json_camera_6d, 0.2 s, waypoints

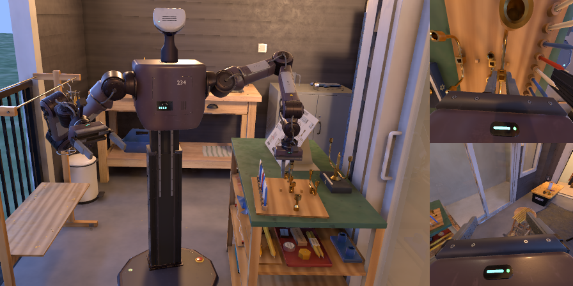R -328 21 1131, 72 54 -44, -62 21 -76, 110. L 306 134 1603, -3 95 32, -100 -4 2, 19. Base. Camera 725, 4 -94 -33
{"right": {"position": [-0.328, 0.021, 1.131], "rotation": [0.315, -0.818, -0.482, -0.620, 0.207, -0.756], "gripper": 0.110}, "left": {"position": [0.306, 0.134, 1.603], "rotation": [-0.026, 0.323, -0.946, -0.999, -0.036, 0.016], "gripper": 0.019}, "base": [0.000, 0.000, 0.000]}

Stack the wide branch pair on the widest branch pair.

{"right": {"position": [-0.328, 0.021, 1.132], "rotation": [0.315, -0.817, -0.482, -0.620, 0.207, -0.757], "gripper": 0.110}, "left": {"position": [0.348, 0.101, 1.608], "rotation": [-0.019, 0.325, -0.946, -0.999, -0.034, 0.008], "gripper": 0.000}, "base": [0.000, 0.000, 0.000]}
